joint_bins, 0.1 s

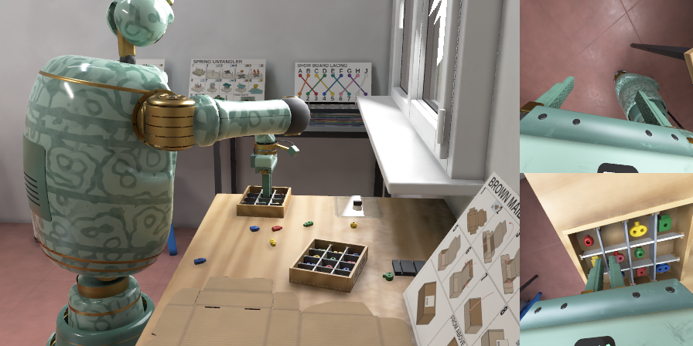R joints 99 3 -104 76 -117 89 91, 519 28 32, 1 0 -100, -70 -71 -1, 12. L joints 107 94 -94 132 126 -110 73, 347 402 132, 0 0 -100, 0 -100 0, 110. Torso joints 241. Base. Camera -401 -1282 574, 54 79 -29, 82 -57 -1

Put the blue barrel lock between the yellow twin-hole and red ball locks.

130 129 129 129 129 129 128 39 128 126 128 129 127 129 127 255 128 128 128 128
